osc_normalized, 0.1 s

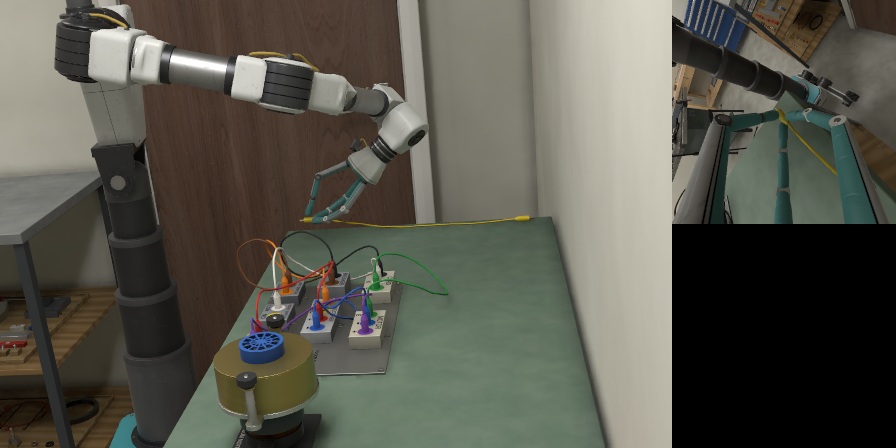R 409 11 38, -77 4 -64, 64 -4 -77, 11, tips 0 -15 200, 9 4 198, -9 4 198. Base. Camera 516 -1955 664, -3 95 -31, 99 0 -11

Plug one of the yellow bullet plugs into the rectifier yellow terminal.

[0.003, -0.018, 0.076, 0.000, 0.000, 0.000, 1.00, 0.000, 0.000, 0.000, 0.000, 0.000, 0.000, 0.000, 0.000, 0.000, 0.000, 0.000, 0.000]
